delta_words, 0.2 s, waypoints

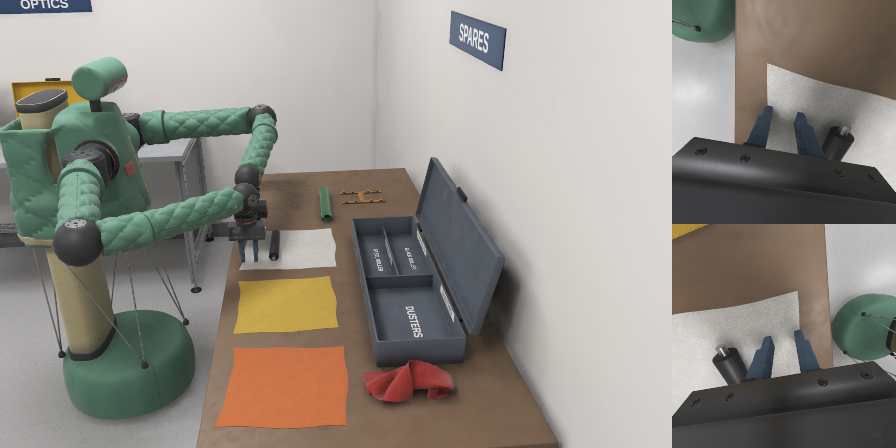R -291 873 1652, 0 100 0, -100 0 -6, 29. L -302 872 1818, 0 100 0, 100 0 5, 32. Base. Camera 1686, -1 42 91, 100 2 0

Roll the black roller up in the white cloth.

R down 2 open 5 L down 1 open 1
